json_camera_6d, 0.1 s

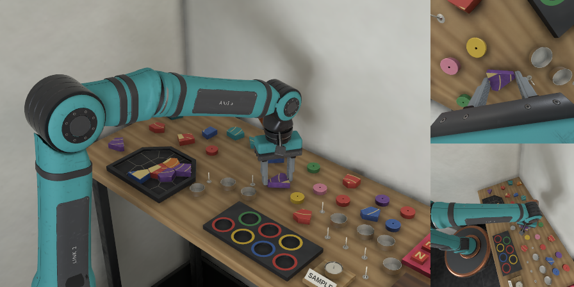R 158 87 1655, 3 84 54, -98 13 -15, 54. Camera 992, -3 -84 -54
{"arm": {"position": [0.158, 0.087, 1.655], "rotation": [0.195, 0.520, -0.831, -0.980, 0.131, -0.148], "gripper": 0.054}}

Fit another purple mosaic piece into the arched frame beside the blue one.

{"arm": {"position": [0.150, 0.056, 1.645], "rotation": [0.200, 0.520, -0.831, -0.979, 0.133, -0.152], "gripper": 0.044}}
